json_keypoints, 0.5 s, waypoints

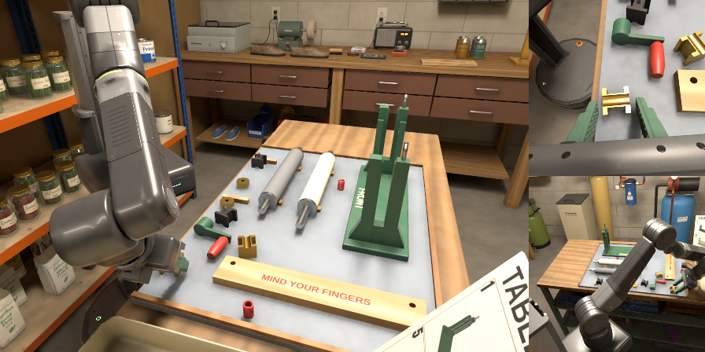R 539 -137 40, -38 50 -78, 79 61 0, 48. Base. Camera 1025 -314 468, -68 56 -47, 64 77 -1
{"arm": {"points": [584.5, -197.1, 132.9, 511.8, -158.0, 39.5, 565.4, -116.5, 39.6]}, "base": [0.0, 0.0, 0.000]}

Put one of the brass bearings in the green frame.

{"arm": {"points": [583.1, -196.8, 134.6, 517.5, -153.0, 40.7, 557.5, -121.7, 41.1]}, "base": [-0.4, 0.2, 0.000]}
